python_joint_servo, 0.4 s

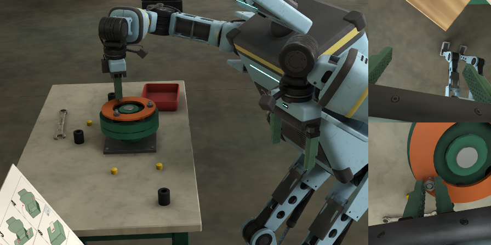R joints 129 56 -87 102 97 -99 -121, 508 -310 141, 0 0 -100, 22 98 0, 16. L joints 154 78 -90 118 -66 115 -134, 362 393 250, 0 0 -100, 0 -100 0, 110. Torso joints 378. Base. Camera 993 1224 817, -38 -82 -44, -90 43 -2
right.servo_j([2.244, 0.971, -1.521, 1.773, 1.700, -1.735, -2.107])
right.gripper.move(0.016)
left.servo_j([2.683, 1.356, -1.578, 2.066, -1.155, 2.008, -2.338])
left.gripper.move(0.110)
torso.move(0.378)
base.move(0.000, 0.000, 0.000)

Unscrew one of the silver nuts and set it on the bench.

right.servo_j([2.264, 0.965, -1.507, 1.758, 1.718, -1.766, -2.094])
right.gripper.move(0.008)
